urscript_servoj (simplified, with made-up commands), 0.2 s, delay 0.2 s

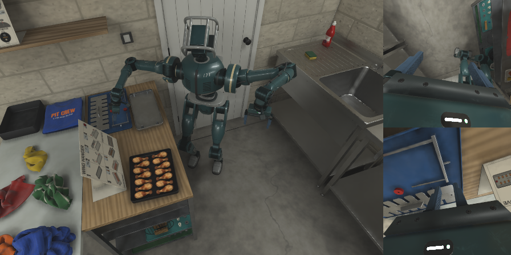R joints 112 98 -119 109 -114 74 -110, 378 -548 912, 25 -26 -93, 81 59 6, 30. L joints -1 111 16 110 115 -95 24, 351 411 1099, 0 0 -100, 0 -100 0, 110. Torso joints 380. Base. Camera 1244 399 1998, -63 -26 -73, -33 94 -6
right: servoj([1.9489, 1.7084, -2.0683, 1.9035, -1.9815, 1.2835, -1.9144])
right: rq_move(187)
left: servoj([-0.0245, 1.9387, 0.2723, 1.9183, 2.0014, -1.6620, 0.4236])
left: rq_move(0)
set_torso([0.380])
set_base([0.000, 0.000, 0.0000])

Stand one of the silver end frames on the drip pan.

right: servoj([1.8887, 1.6737, -2.1177, 1.8662, -1.9995, 1.1830, -1.8887])
set_base([0.000, 0.000, -0.0002])
